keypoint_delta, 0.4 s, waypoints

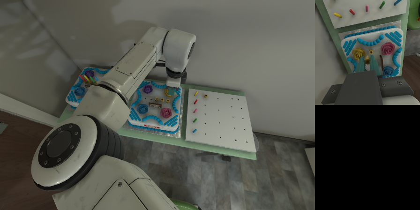R 64 440 289, 0 100 0, -18 0 -98, 17. Base. Head 10 64. Camera 579, 0 90 44, 100 0 0

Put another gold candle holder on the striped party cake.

R415516502497501497499501506 B500500500
